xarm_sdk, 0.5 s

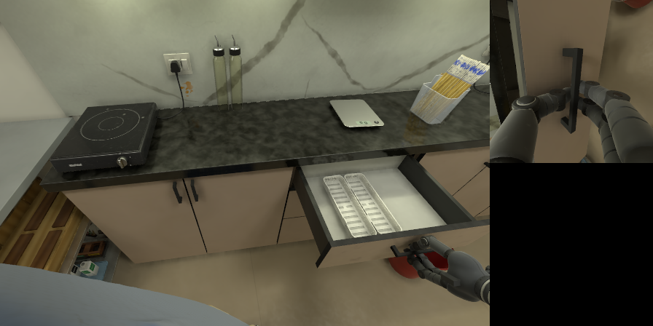R 634 -240 710, 57 50 -66, -49 -43 -76, 0, tips 0 -5 172, 15 9 177, -15 9 177. Base. Camera 125 39 1362, 58 39 -71, 55 -83 -1
arm.set_servo_cartesian([634.3, -239.8, 709.7, -130.9, 0.0, -48.9])
arm.set_gripper_position(0)
arm.move_thumb(0.0, -4.9, 172.3)
arm.move_index(15.2, 8.8, 177.3)
arm.move_middle(-15.2, 8.7, 177.2)
base.move(0.0, 0.0, 0.0)

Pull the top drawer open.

arm.set_servo_cartesian([625.1, -248.1, 714.8, -131.3, 0.2, -49.0])
arm.move_thumb(0.0, 4.2, 167.8)
arm.move_index(15.2, -3.7, 171.4)
arm.move_middle(-15.2, -4.1, 171.6)
base.move(-0.2, -0.1, -0.1)
